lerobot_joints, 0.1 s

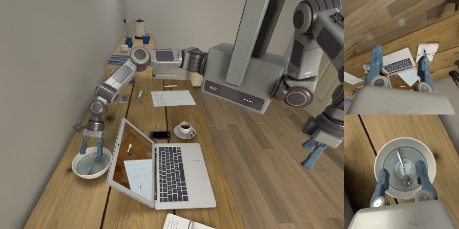R joints 99 44 43 62 13 -22 102, 573 -339 103, 55 29 -78, 47 -88 0, 53. L joints 170 -17 -38 126 -38 -50 86, 300 294 316, 4 -4 -100, 100 4 4, 72. Torso joints 452. Base. Camera 788 169 654, -68 -45 -59, -59 80 7
{"right_j1.pos": 99.0, "right_j2.pos": 43.6, "right_j3.pos": 42.7, "right_j4.pos": 61.9, "right_j5.pos": 13.4, "right_j6.pos": -21.5, "right_j7.pos": 101.6, "right_grip.pos": 74, "left_j1.pos": 169.6, "left_j2.pos": -17.4, "left_j3.pos": -37.9, "left_j4.pos": 125.5, "left_j5.pos": -37.6, "left_j6.pos": -49.9, "left_j7.pos": 86.0, "left_grip.pos": 100, "t1.pos": 451.9, "forward.pos": 0.0, "left.pos": 0.0, "turn_left.pos": 0.0}

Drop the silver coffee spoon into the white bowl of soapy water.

{"right_j1.pos": 111.6, "right_j2.pos": 49.5, "right_j3.pos": 40.2, "right_j4.pos": 71.9, "right_j5.pos": 20.9, "right_j6.pos": -21.9, "right_j7.pos": 100.3, "right_grip.pos": 100, "left_j1.pos": 169.6, "left_j2.pos": -17.4, "left_j3.pos": -37.9, "left_j4.pos": 125.5, "left_j5.pos": -37.6, "left_j6.pos": -49.9, "left_j7.pos": 86.0, "left_grip.pos": 100, "t1.pos": 451.8, "forward.pos": -0.2, "left.pos": -0.2, "turn_left.pos": 0.0}
